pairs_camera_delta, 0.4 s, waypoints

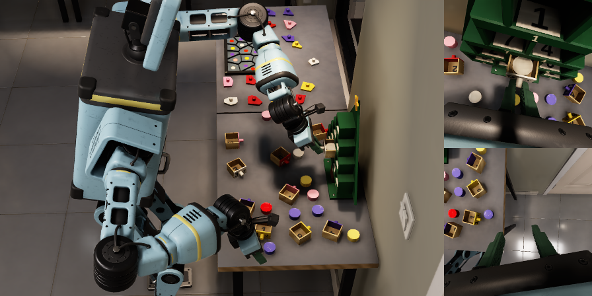R 97 273 1697, 36 56 74, 26 71 -66, 50. L 301 0 1996, 58 54 61, 2 74 -67, 10. Base. Camera 1639, -3 -67 -74

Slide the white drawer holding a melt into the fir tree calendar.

R: position x=+0 y=+0 z=+0 | L: position x=+30 y=-1 z=+0 rotation rx=+0.0 ry=+0.1 rz=-0.1 grip=-3
